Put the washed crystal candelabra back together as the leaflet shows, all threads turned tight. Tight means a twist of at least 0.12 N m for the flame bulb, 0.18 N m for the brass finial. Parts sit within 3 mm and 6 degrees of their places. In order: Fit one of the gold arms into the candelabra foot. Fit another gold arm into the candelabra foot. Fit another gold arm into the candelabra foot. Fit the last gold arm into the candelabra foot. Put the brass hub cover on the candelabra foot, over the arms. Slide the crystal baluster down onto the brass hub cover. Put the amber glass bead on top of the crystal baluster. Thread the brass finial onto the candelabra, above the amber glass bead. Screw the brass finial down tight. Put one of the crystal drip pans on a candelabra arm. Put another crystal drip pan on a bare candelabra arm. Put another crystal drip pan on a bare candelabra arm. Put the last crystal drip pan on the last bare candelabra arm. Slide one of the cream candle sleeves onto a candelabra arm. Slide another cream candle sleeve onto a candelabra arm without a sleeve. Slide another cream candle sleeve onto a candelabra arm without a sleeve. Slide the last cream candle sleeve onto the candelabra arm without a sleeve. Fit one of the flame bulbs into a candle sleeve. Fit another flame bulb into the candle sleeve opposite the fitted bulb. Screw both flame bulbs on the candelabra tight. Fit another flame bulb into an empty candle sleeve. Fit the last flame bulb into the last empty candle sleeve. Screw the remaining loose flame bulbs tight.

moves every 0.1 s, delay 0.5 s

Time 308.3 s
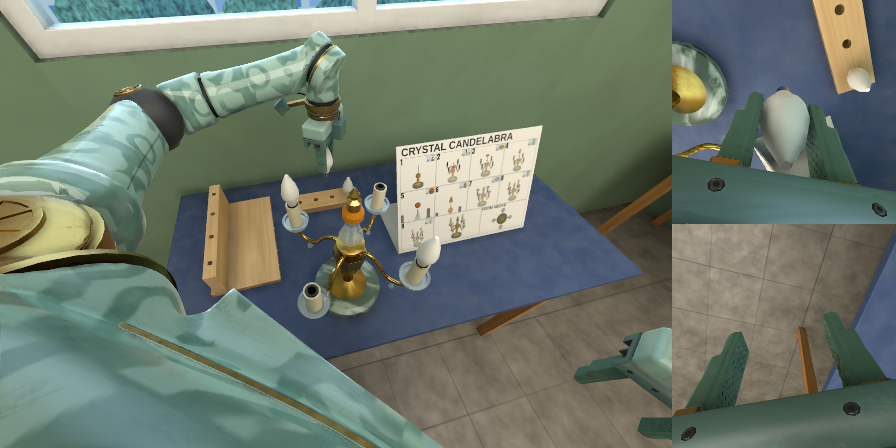C552 R590595258500600500436500577060e630536197 L494595374500600500535500594033e430548342 E534552

B501475561
B502472567
B502471570
B502470575
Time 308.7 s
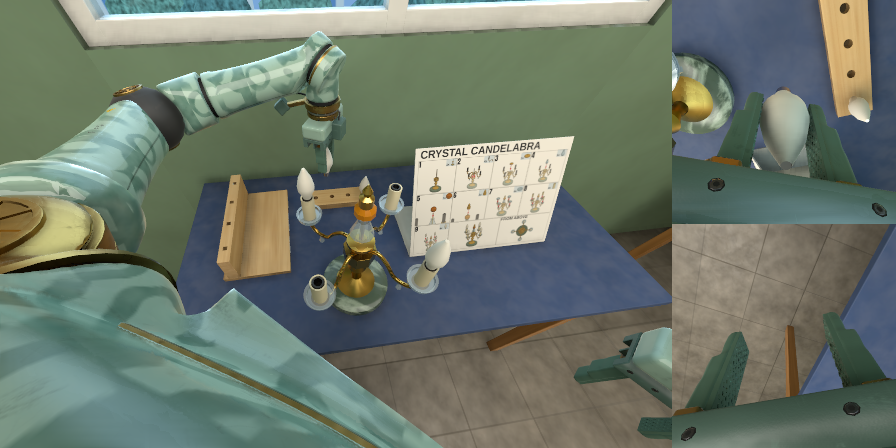C552 R590595258500600500436500577060e630536197 L494596374500600500535500594033e430548342 E534552

B502469576
B502467580
B503466583
B503465585
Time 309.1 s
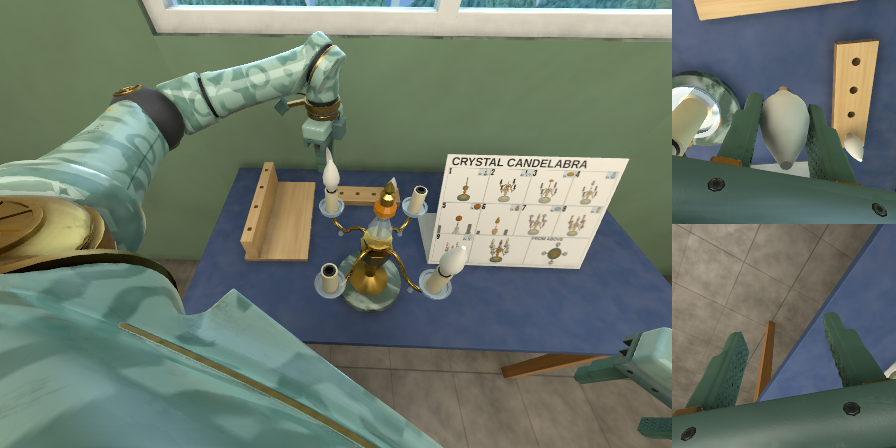C552 R590595258500600500436500577060e630536197 L494595374501600500535499594033e430548342 E534552

B503465586
B503464588
B503464589
B503463590
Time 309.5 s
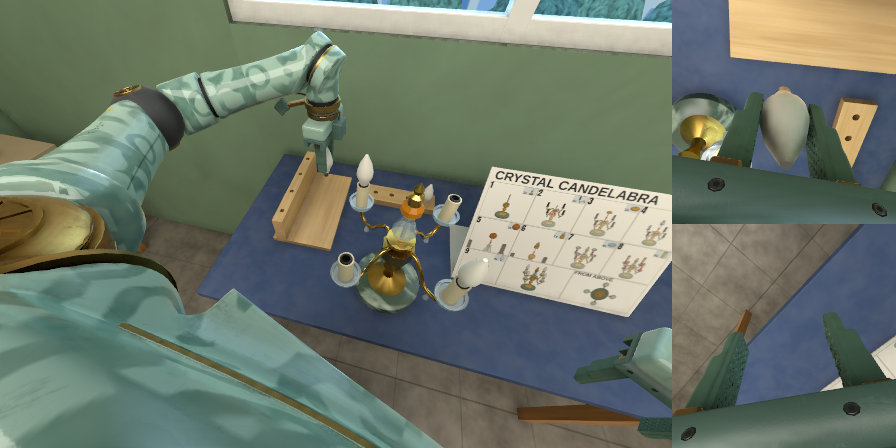C552 R590595258500600500436500577060e630536197 L494595374501600500535500594033e430548342 E534552

B503464588
B503464589
B503465586
B503466583
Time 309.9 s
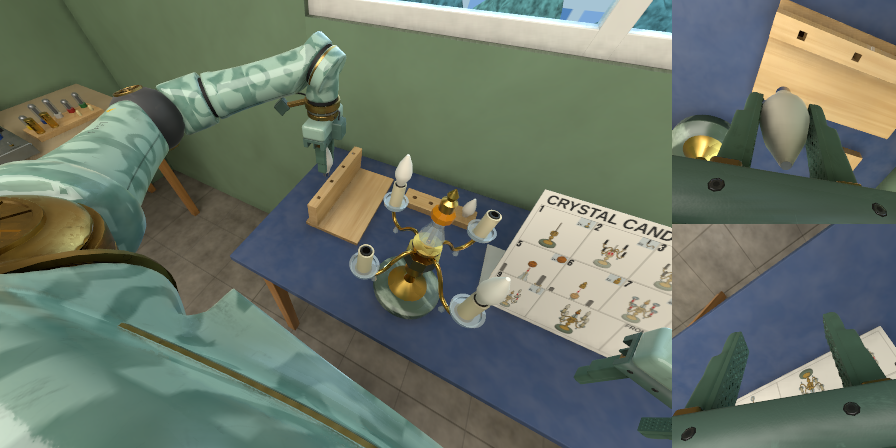C552 R590595258500600500436500577060e630536197 L494595374501600500535499594033e430548342 E534552

B502466583
B502467580
B502469577
B502471572
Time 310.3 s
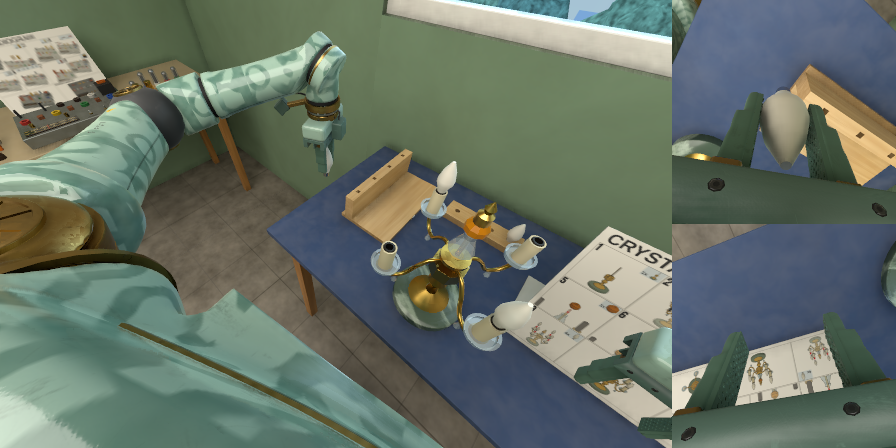C552 R590596258500600500436500577060e630536197 L494595375500600500535499594033e430548342 E534552

B502472568
B502473565
B502475559
B501477555
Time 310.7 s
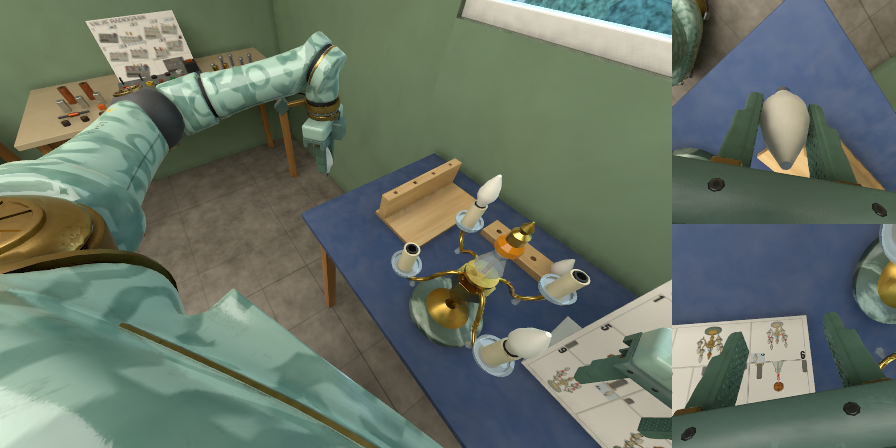C552 R590595258500600500436500577060e630536197 L494595374501600500535499594033e430548342 E534552

B501480549
B501482545
B501484539
B500487531
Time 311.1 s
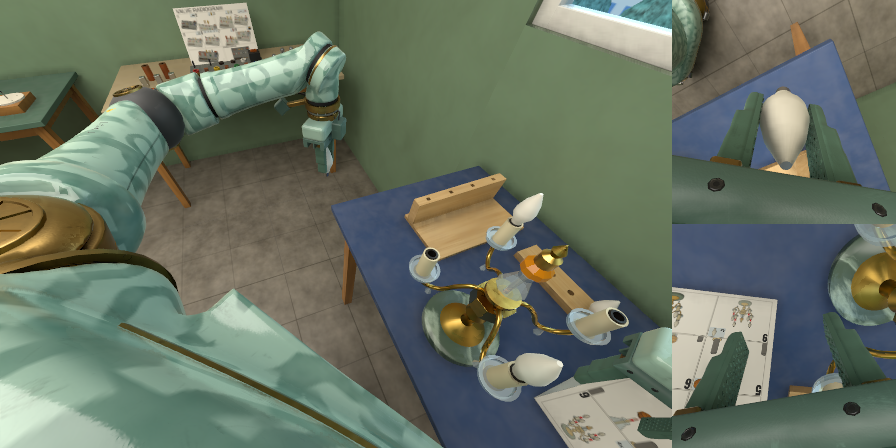C552 R590596258500600500436500577060e630536197 L494595374501600500535499594033e430548342 E534552

B500490526
B500492519
B500495513
hold
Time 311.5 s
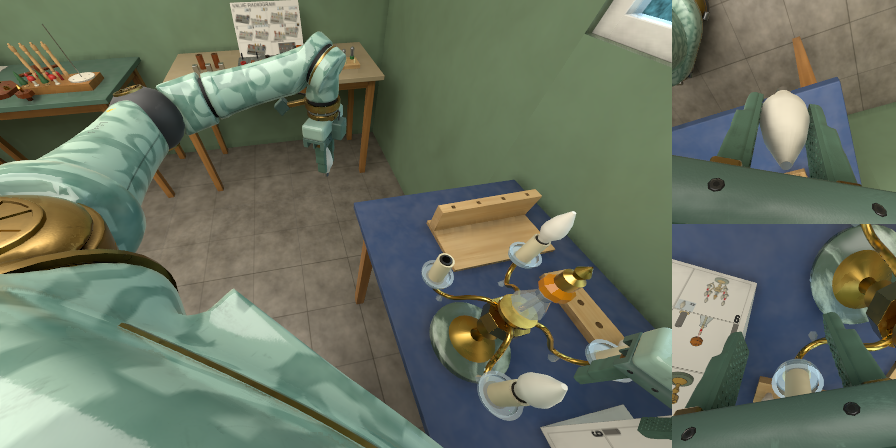C552 R590595258500600500436500577060e630536197 L494595374501600500535499594033e430548342 E534552

hold
hold
hold
R501490499 L506497492
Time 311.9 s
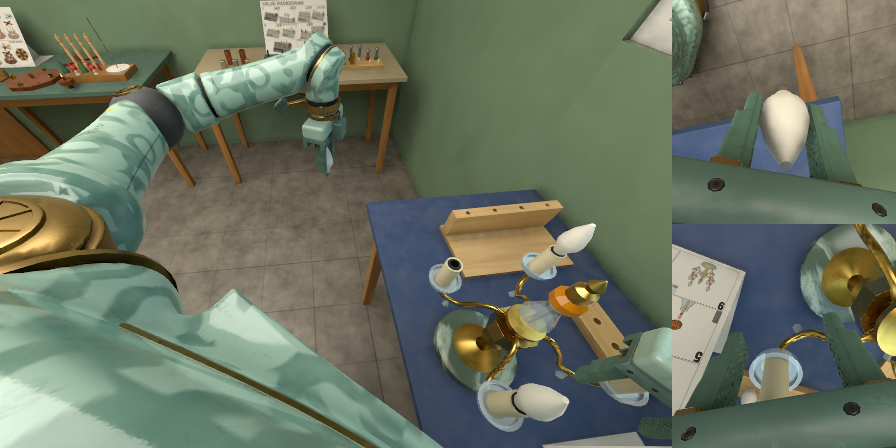C552 R590595258500600500436500577060e630536197 L494595375501600500535499594033e430548342 E534552

R504479500 L513495484
R514470502 L522492473
R527469503 L528491465
R540483505 L532490461
